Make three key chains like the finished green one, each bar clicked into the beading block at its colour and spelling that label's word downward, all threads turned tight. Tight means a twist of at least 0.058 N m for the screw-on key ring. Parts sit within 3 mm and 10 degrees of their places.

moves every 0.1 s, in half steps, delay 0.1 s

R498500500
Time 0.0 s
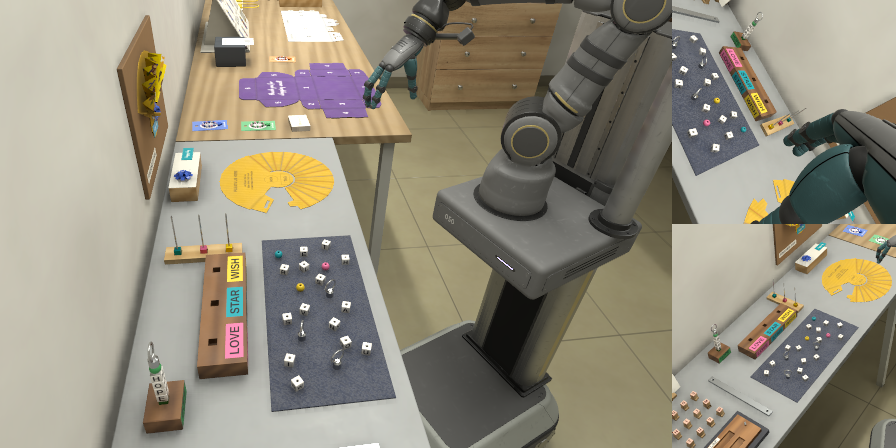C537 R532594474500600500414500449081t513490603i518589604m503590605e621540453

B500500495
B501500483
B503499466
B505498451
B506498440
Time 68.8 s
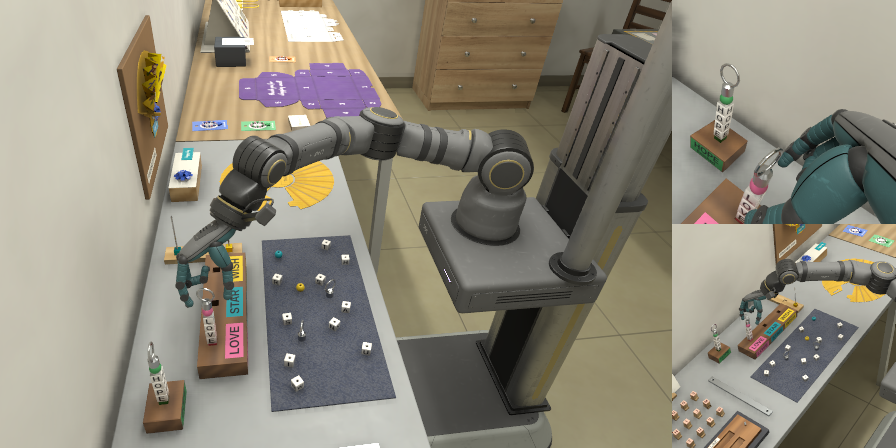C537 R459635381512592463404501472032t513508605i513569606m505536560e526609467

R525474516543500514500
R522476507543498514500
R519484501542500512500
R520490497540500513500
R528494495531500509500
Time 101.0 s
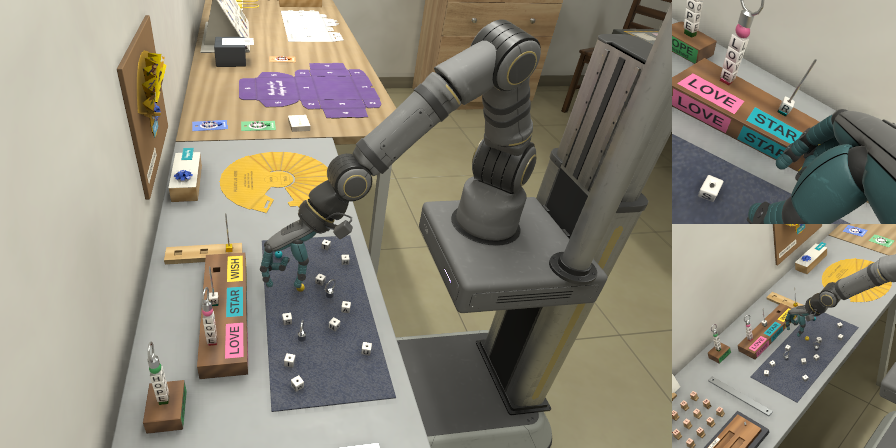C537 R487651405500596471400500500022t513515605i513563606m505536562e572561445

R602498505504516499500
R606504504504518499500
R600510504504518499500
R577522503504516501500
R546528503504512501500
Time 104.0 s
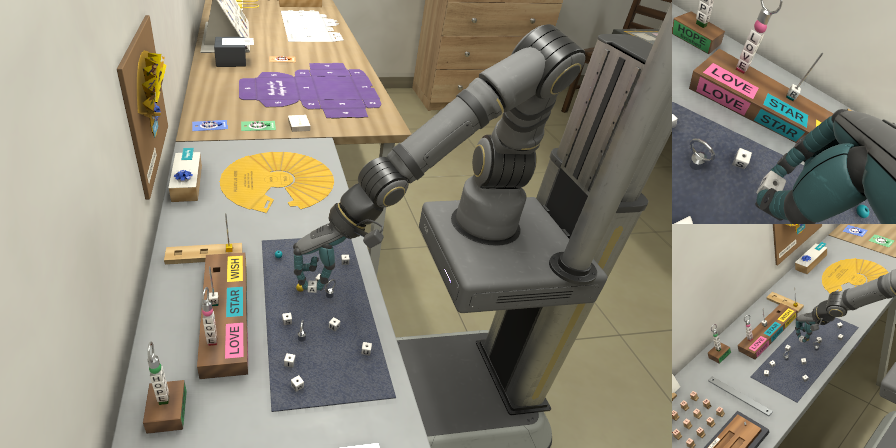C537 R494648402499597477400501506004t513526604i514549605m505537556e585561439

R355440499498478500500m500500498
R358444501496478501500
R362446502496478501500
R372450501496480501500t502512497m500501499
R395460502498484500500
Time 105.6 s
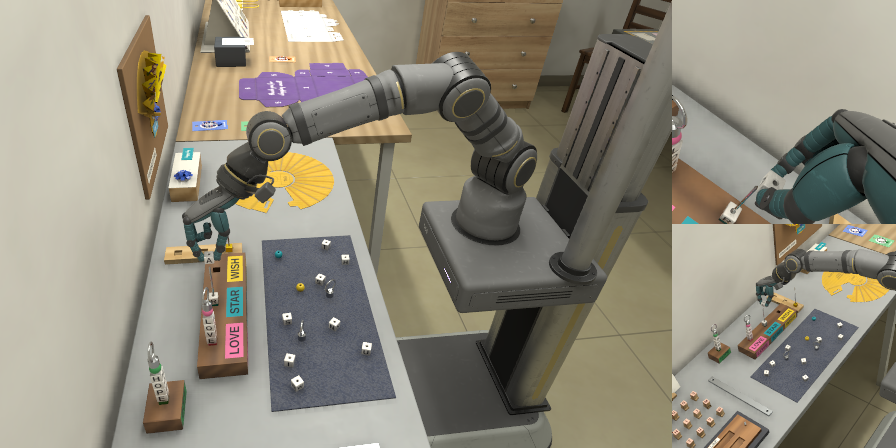C537 R455632399504597476401500486004t513526604i514549605m505538553e552574441

R499518496
R500526500
R500546500
R500568502
R500580502
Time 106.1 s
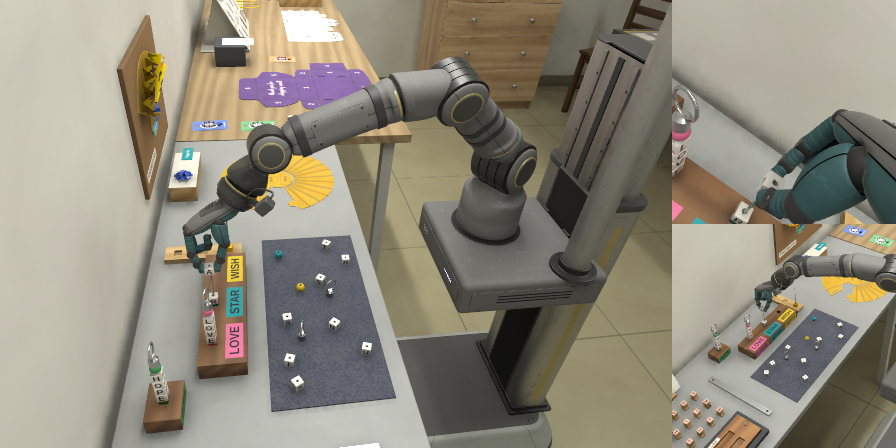C537 R455638397503597476401500486004t513526604i514549605m505538553e552575439

R500576502
R500556502
hold
hold
hold
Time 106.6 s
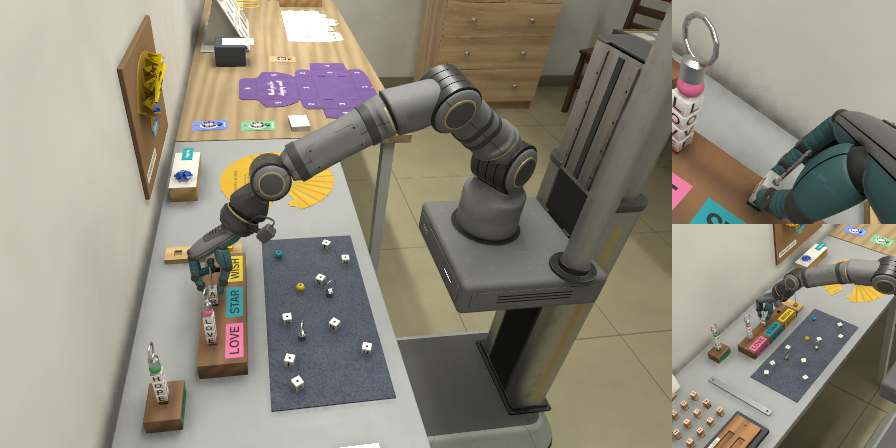C537 R455649398503597476401500486004t513526604i514549605m505538553e549578439

hold
hold
R499500502t501508498i501492498
R499502502t500503499i500497499
Rt500499500i500501500
Rt500499500
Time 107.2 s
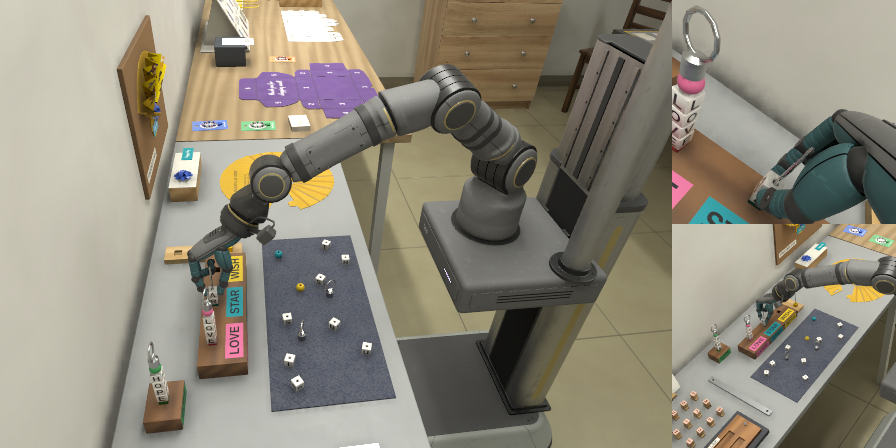C537 R455650398503597476401500486005t513526604i513550606m505538553e549578439

Rt500498500i500502500
Rt500498500i500502500
Rt500494500i500507500m500500501
R501498506t500490500i500512500m500500502
R502490526500498500500t500492500m500499506e506490509
R508484549500494500500m500500505
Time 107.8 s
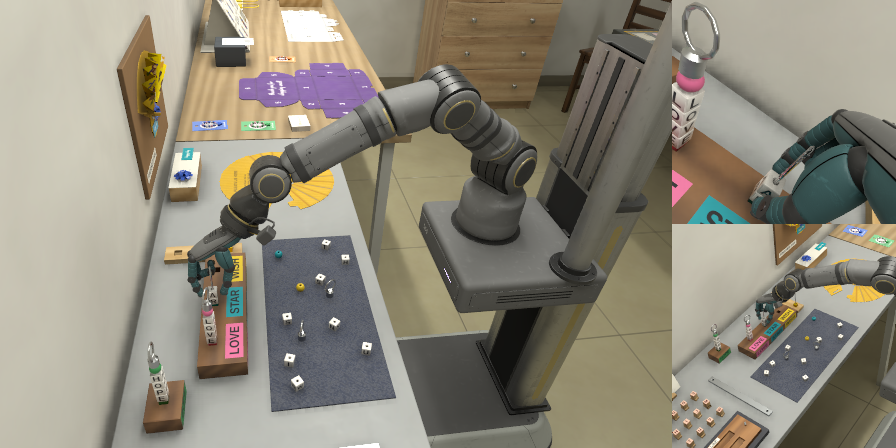C537 R455650398503597476401500486018t513518605i513559606m505538554e549578439

R524488570498482499500m500500505
R544496578497468497500i499501500m500500505
R559506578495458497500
R569508576495452497500
R572510575495448497500
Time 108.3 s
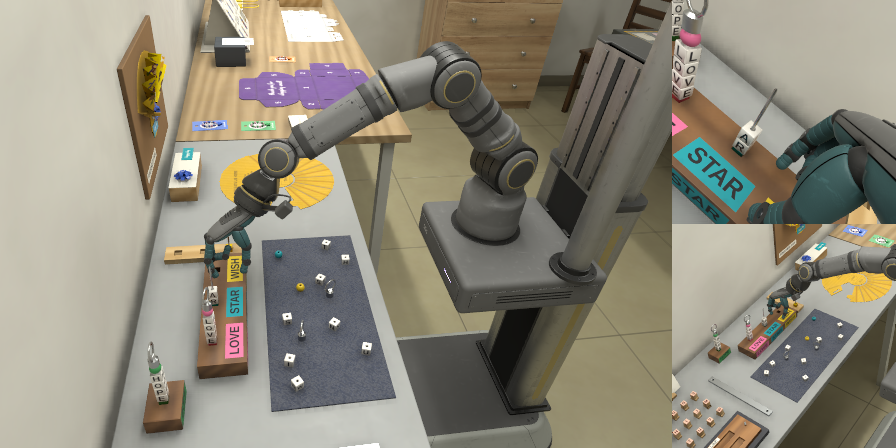C537 R462649411509597476404501471023t513515605i513564606m505537562e550572449

R574510574495448497500
R574512574495448497500
R572512575495448497500
R572514575495448497500
R572514575495448495500
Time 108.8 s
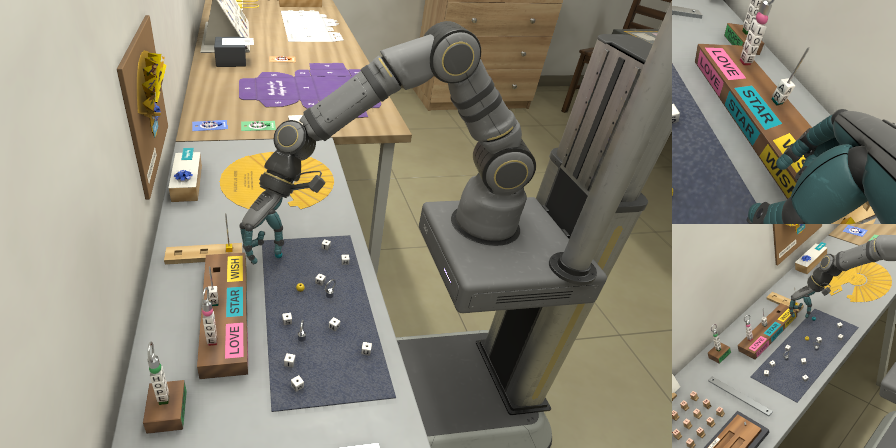C537 R476652425518596478420501441023t513515605i512564606m505537562e553567464

R572514575495448495500
R572514575495448495500
R574514574495448495500
R572514573495450497500
R562512565495456497500
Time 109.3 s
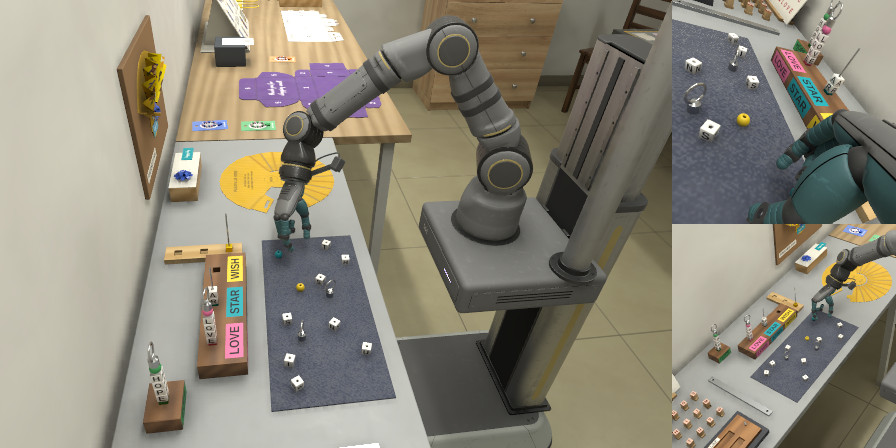C537 R490655440527595482444501417023t513515605i512564606m505537562e554567472

R550510551497464497500
R531506533
R517504518500488498500
hold
hold
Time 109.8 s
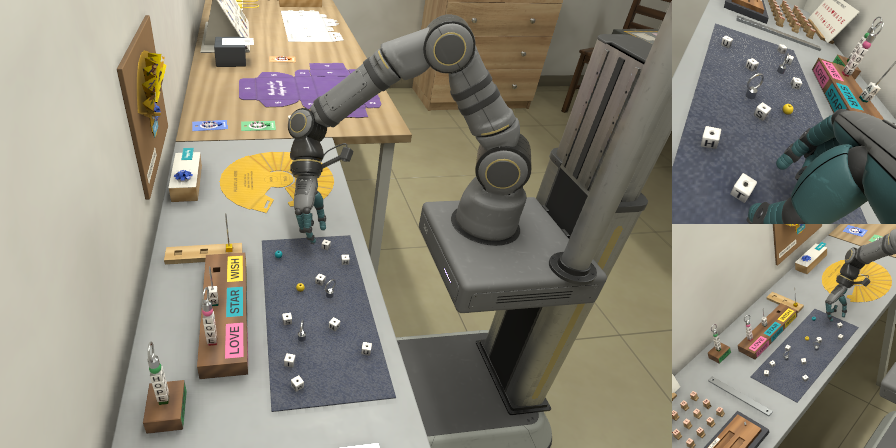C537 R498656448531594486461499408023t513515605i512564606m505537562e554567475

hold
hold
R507512496t500506500i500493500
R516524492
R522530488i500493500
R522530490t500505500i501493500
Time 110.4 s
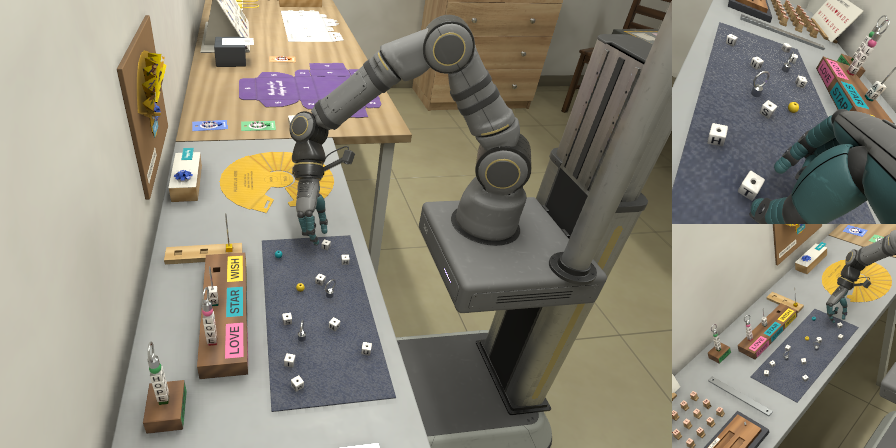C537 R500658447532594486461500408016t513519605i513558606m506537562e554567475

R515520492t500504500i501493500
Rt500504500i501493500
Rt500504500i501493500
Rt499505500i500493500
Rt499501500
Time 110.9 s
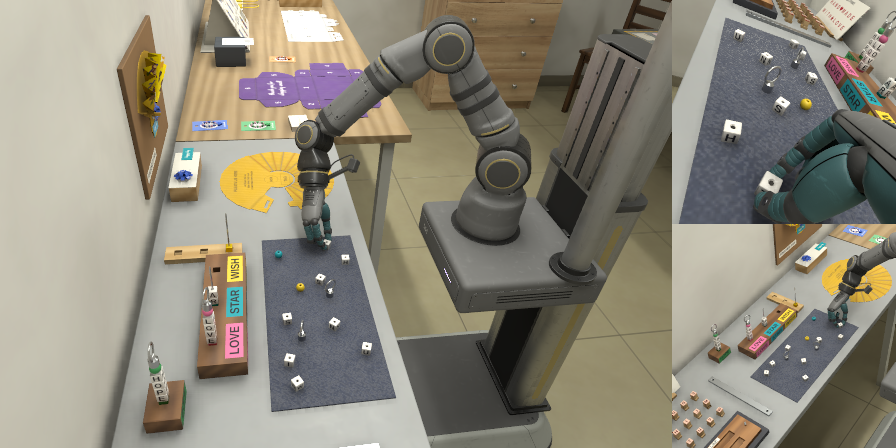C537 R502662446532594486461500408007t513524605i514549606m506537562e554567475

Rt500505498i500494497
Rt501509497i502490496m500500497
R500496500t501513496i502489495
R495472497500502500500
R487446491500506500500i502488496m500500497
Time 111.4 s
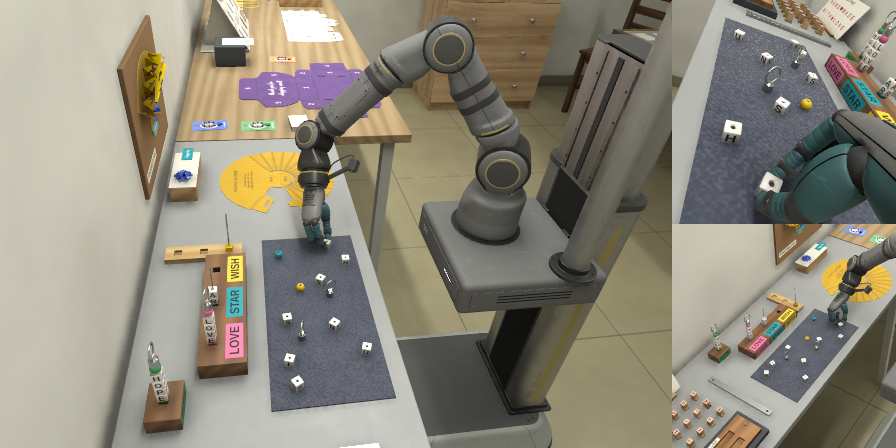C537 R502661446532594486461500408005t513525604i513547606m506537560e554567475

R468436473500518500500
R449438453500532500500t502512497m500500497
R433448438500542500500
R425456430500548500500m500500497
R420458427500550500500
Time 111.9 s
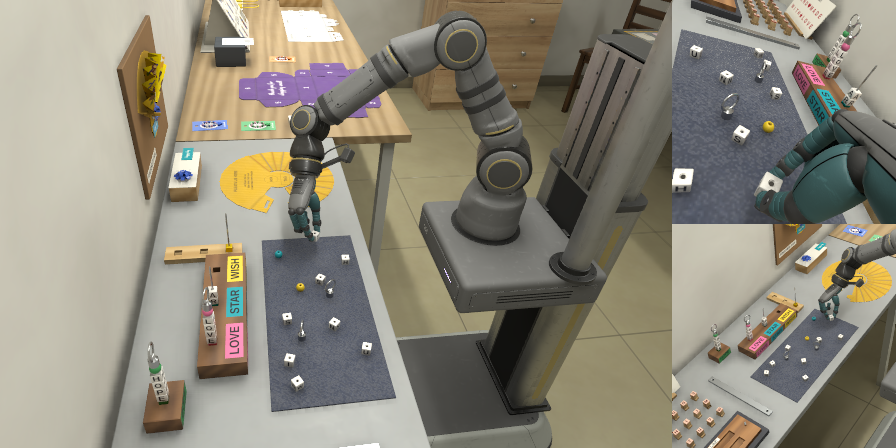C537 R494651439529594482447500415005t513525604i514547606m506537556e557565472

R419460425500550500500
R419460423498550500500m500500498
R419460423498552500500
R419460425498552500500
R421460425498552500500
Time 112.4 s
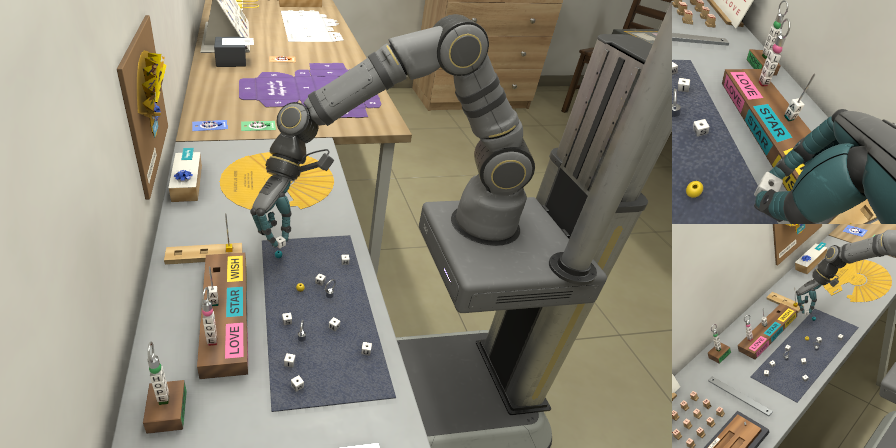C537 R479643424522594473422501438005t513525604i514547606m506537553e556565467

R419462425500552502500
R419462425500550502500
R421462425500550502500
R424462426500548502500
R436466436500542502500
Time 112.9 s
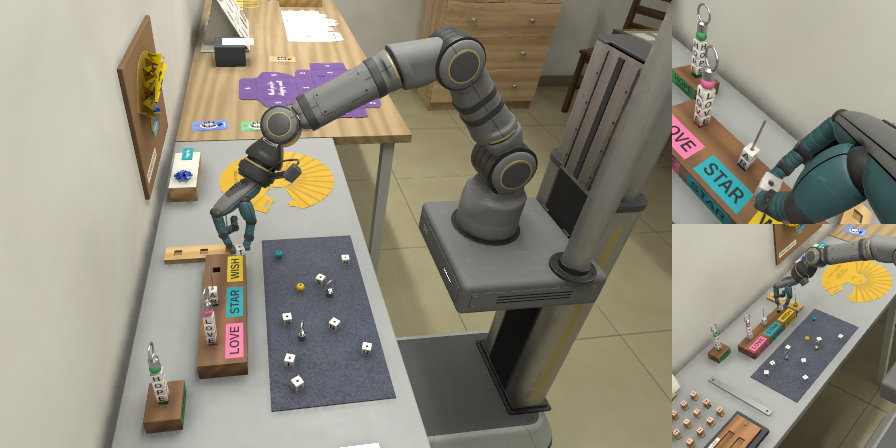C537 R463636409512594468406501467005t513525604i514547606m506537553e553568458

R448474449500534502500
R467482469499522502500
hold
hold
hold
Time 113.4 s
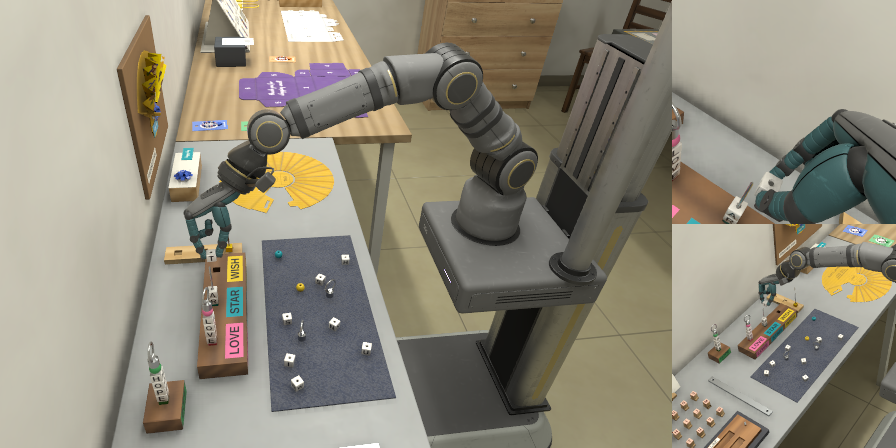C537 R455632401505594466401500484005t513525604i514547606m506537553e551572448

hold
R500500500
R500500498
R499502488500504500500
R499504480502508500500
R499510480
R497514488502506500500
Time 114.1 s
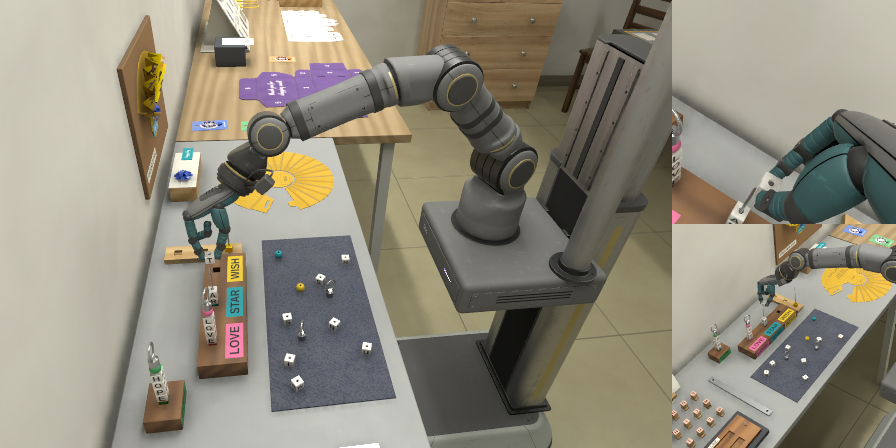C537 R455632400505594466401500486005t513525604i514547606m506537553e551573447

R499520496
R498526500
R500540502
R500552502
R500558502
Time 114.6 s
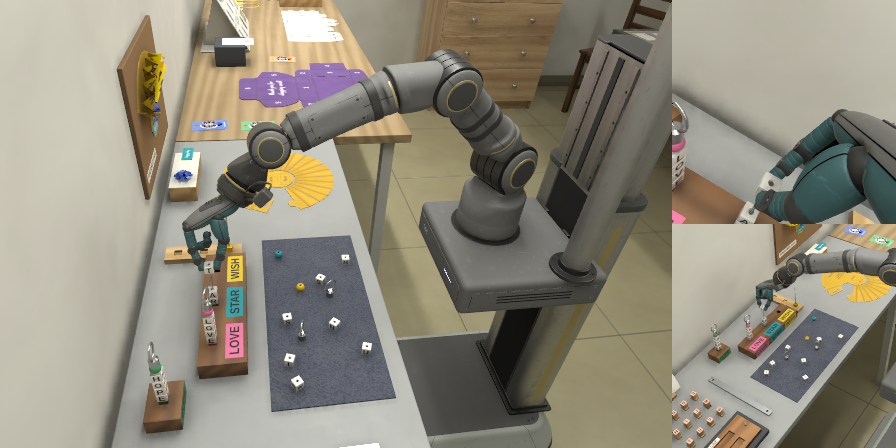C537 R454636398504594467401500489005t513525604i514547606m506537553e550574445

R500554502
R500538502
hold
R500508500
hold
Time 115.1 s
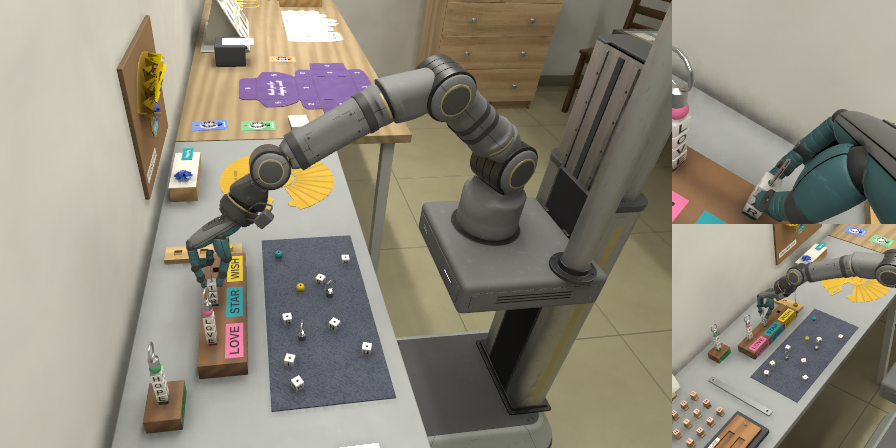C537 R454645398504594467401500489005t513525604i514547606m506537553e548576445

hold
R499502502t501509498i501491497
Rt500503499i500497499
Rt500499500i500501500
R500502500t500499500
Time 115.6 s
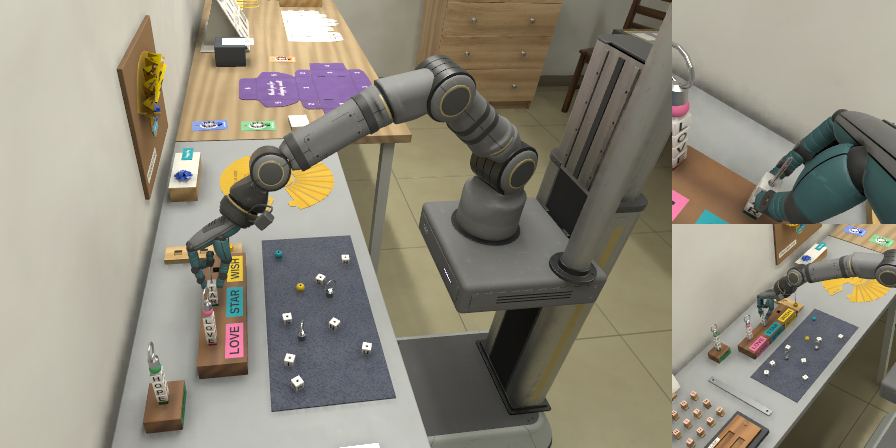C537 R454646398504594467401500489006t513524605i513548606m506537553e548576445

R500502500t500498500i500502500
Rt500498500i500503500
Rt500495500i499507500m500500501
R501498506t500490500i499514499m500498503
R508490523m500499506
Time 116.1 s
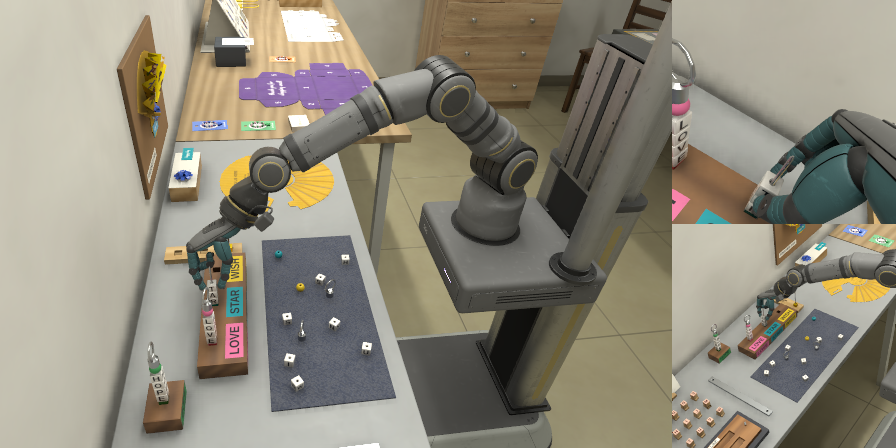C537 R454646398504594467401500489012t513520605i513553606m506537554e548576445

R521484542500498500500t500495500m500500504
R555490546502494500500t500500499m500500505
R590502537506490500500t500502500m500501504
R621514523509488502500
R634524510511486501500
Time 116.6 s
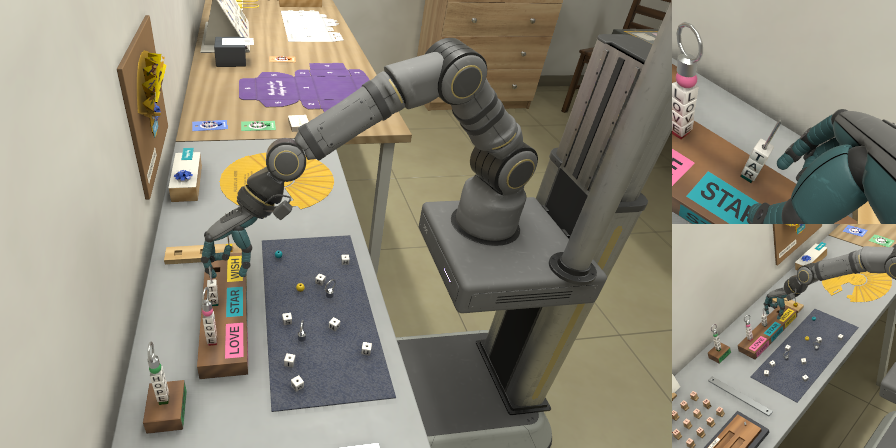C537 R463645404505595468401500486023t513515604i512563605m506536561e552570449

R626538491511486501500
R606548471511486501500
R573550461510488500500
R544542460
R522530472504494499500
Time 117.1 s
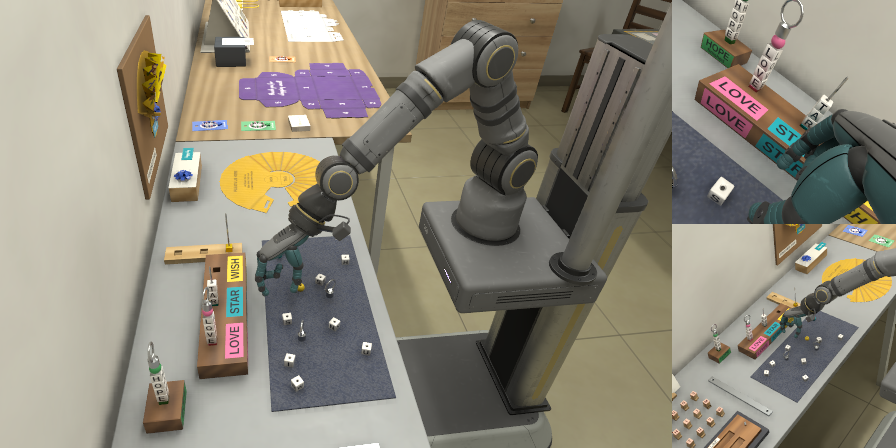C537 R484653401506597475403500477022t513515605i512564605m506537562e563563451

hold
hold
hold
hold
hold
R500512494500502500500t500505500i500495500
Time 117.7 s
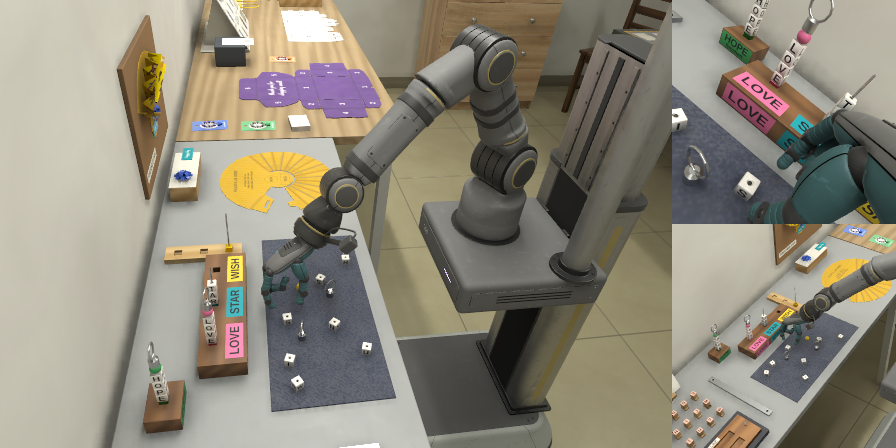C537 R486656398506597476403500475022t513515605i512564605m506537562e563564449

R501524487500504500500
R503532481t500505500
R504532483t500505500i500496500
R503524487500502500500t500505500i500496500
Rt500505500i500496500
